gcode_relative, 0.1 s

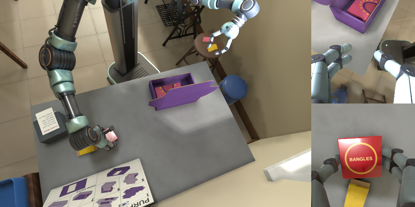R 429 -544 43, 3 24 -97, 99 -11 0, 70, tips 0 -47 145, 12 39 147, -12 39 146. L 462 175 177, 0 -66 -75, -100 0 0, 40, tips 0 29 146, 12 -28 146, -12 -28 146. Base. Camera 609 -512 895, -17 30 -94, 68 72 11

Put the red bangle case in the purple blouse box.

T1 G91 G1 X-4.9 Y20.7 Z6.8 A-0.2 B1.1 C-1.1 S55.1
T2 G91 G1 X0.0 Y0.0 Z0.0 A0.0 B0.0 C0.0 S40.1
